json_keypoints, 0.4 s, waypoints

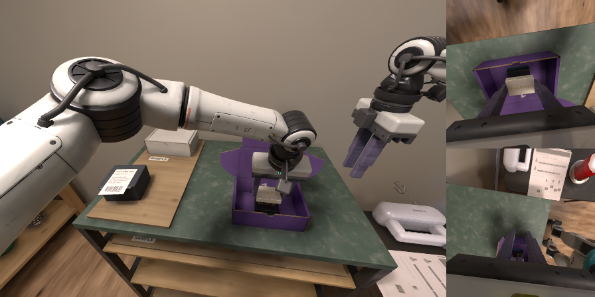R 538 -276 1081, 0 0 -100, -100 -3 0, 30. L 515 -73 973, 26 1 -97, -3 100 1, 72. Base. Camera 157 13 1373, 81 12 -57, 15 -99 0
{"right": {"points": [537.5, -276.3, 1200.8, 562.5, -275.7, 1080.8, 513.0, -277.1, 1080.7]}, "left": {"points": [484.0, -74.7, 1088.9, 513.6, -26.9, 973.3, 516.2, -119.2, 972.7]}, "base": [0.0, 0.0, 0.000]}

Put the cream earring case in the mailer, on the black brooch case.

{"right": {"points": [537.8, -276.1, 1200.7, 562.9, -275.4, 1080.7, 513.3, -276.9, 1080.6]}, "left": {"points": [484.9, -76.7, 1052.0, 514.7, -21.0, 936.3, 517.7, -130.2, 936.0]}}
